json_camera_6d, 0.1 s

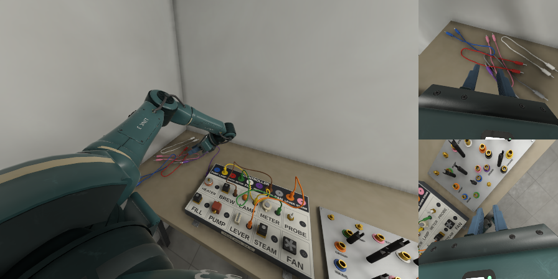R 381 284 205, 23 73 64, 44 51 -74, 22. L -83 53 694, -78 42 46, 29 -42 86, 39. Base. Head 40 34. Camera 537, 0 -83 -56
{"right": {"position": [0.381, 0.284, 0.205], "rotation": [0.866, -0.456, 0.206, 0.444, 0.510, -0.737], "gripper": 0.022}, "left": {"position": [-0.083, 0.053, 0.694], "rotation": [-0.555, -0.807, -0.202, 0.290, -0.415, 0.862], "gripper": 0.039}, "base": [0.000, 0.000, 0.000], "head": [0.700, 0.600]}

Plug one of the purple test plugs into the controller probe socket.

{"right": {"position": [0.381, 0.284, 0.205], "rotation": [0.866, -0.455, 0.207, 0.444, 0.510, -0.737], "gripper": 0.022}, "left": {"position": [-0.104, 0.069, 0.722], "rotation": [-0.578, -0.722, -0.379, 0.137, -0.544, 0.828], "gripper": 0.039}, "base": [0.000, 0.000, 0.000], "head": [0.700, 0.600]}
